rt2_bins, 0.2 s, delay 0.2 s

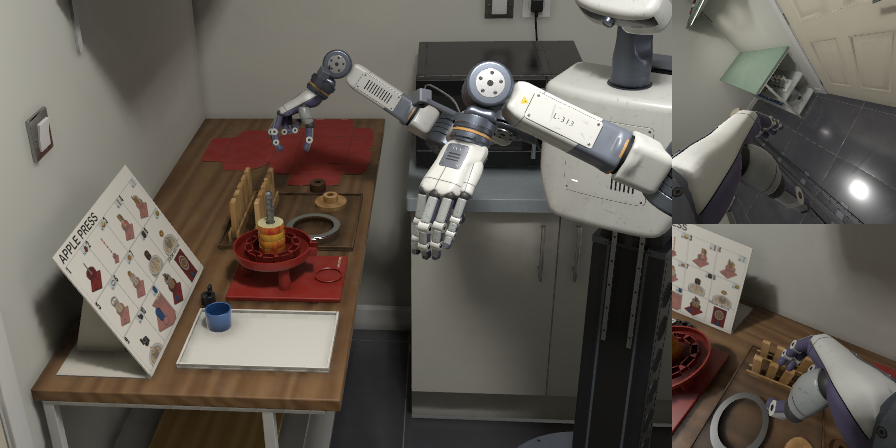R 104 -776 222, 31 16 -94, 48 -88 0, 49, tips 15 15 124, 24 79 125, 6 79 125, -10 40 66, -21 39 60. L 621 -71 417, 0 0 -100, -100 0 0, 96, tips 15 12 123, 21 -106 124, 4 -106 125, -13 -107 122, -28 -104 102. Base. Camera 1675 530 1059, -71 -54 -46, -59 81 -4

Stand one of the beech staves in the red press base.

0 153 118 110 127 132 131 181 128 128 128 128 127 128 128 127 128 128 128 128 128 128 128 128 128 128 128 128 128 0 128 128 128 128 128 128 128 128 128 128 128 128 128 128 128 128 128 128
